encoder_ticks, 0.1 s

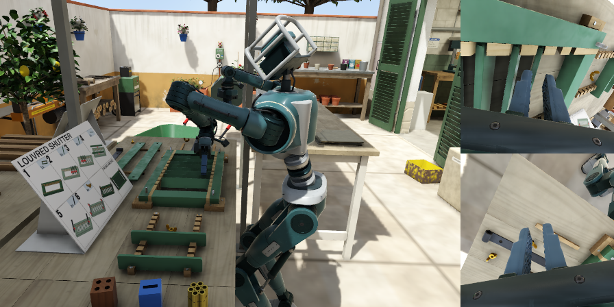R joints 103 78 -82 111 100 -108 -25, 376 -379 187, 0 0 -100, -87 50 0, 16. L joints 111 15 -122 117 -70 97 -72, 305 166 63, -16 62 -76, -23 73 64, 16. Torso joints 353. Base. Camera -117 1287 569, 25 -91 -34, -96 -28 3
3218,2931,1113,3312,3190,821,1768,16,3312,2221,660,3382,1254,3148,1230,16,353,0,0,2048

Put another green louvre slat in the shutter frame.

3219,2930,1114,3311,3191,818,1768,16,3367,2271,650,3413,1265,3136,1306,16,351,0,0,2048
